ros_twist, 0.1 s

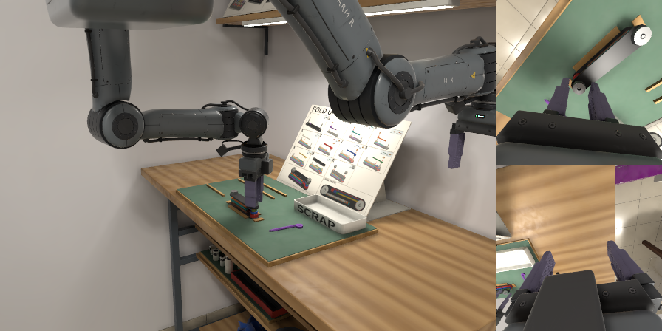R 637 -193 224, 0 0 -100, 0 -100 0, 94. L 369 236 67, 0 0 -100, 81 59 0, 35. Base. Camera -161 -628 452, 49 83 -28, 86 -51 0

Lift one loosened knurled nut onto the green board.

right_twist: {linear: {x: 0.000, y: 0.000, z: 0.000}, angular: {x: 0.00, y: 0.00, z: 0.00}}
right_gripper: {position: 0.094}
left_twist: {linear: {x: -0.005, y: 0.000, z: 0.000}, angular: {x: 0.04, y: -0.04, z: -2.11}}
left_gripper: {position: 0.035}
cmd_vel: {linear: {x: 0.000, y: 0.000}, angular: {z: 0.00}}
